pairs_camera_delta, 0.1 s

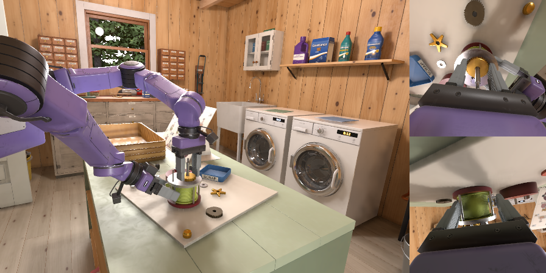R -115 171 741, 68 47 56, -53 -22 82, 80. L -51 117 727, -4 97 23, -76 12 -64, 48. Base. Camera 394, 4 -97 -23

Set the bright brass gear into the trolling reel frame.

R: position x=+0 y=+0 z=+0 rotation rx=+0.0 ry=+0.1 rz=+0.1 grip=-10 | L: position x=+0 y=+1 z=+0 rotation rx=+0.6 ry=+0.0 rz=+0.3 grip=+15 | base forward=+0 left=+0 turn_left=+0.0
